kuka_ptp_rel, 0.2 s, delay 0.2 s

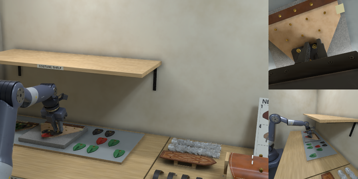R joints -8 31 67 -3 61 9, 628 65 55, 38 0 -93, -1 -100 0, 21. Torso joints 232. Base. Camera -804 -773 684, 92 30 -25, 31 -95 3

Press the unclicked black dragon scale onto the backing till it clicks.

PTP_REL {A1 0.10, A2 -0.68, A3 -2.23, A4 0.11, A5 2.90, A6 -0.28}
